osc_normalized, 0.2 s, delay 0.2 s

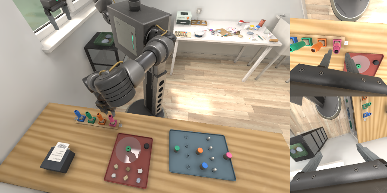R 390 -229 1351, 1 -9 -100, 79 61 -5, 110. L 430 195 949, 0 0 -100, -52 85 0, 41. Base. Camera 522 675 1646, -39 -50 -78, -78 63 -2

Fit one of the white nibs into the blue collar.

[0.000, 0.000, 0.000, 0.000, 0.000, 0.000, -1.00, -0.149, 0.258, -0.031, -0.002, -0.005, 0.202, 0.48, 0.000, 0.000, 0.000]
